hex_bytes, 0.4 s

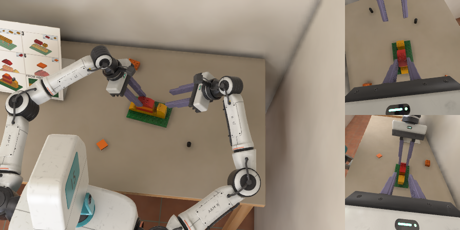R 29 1363 738, -70 69 19, 26 0 96, 42. L -86 1433 772, 45 88 -12, -27 1 -96, 30. Base. Camera 1520, 2 90 44, 100 -2 0

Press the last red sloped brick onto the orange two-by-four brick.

800800800800800800AB47D680884E7F17C67F7D75800800800
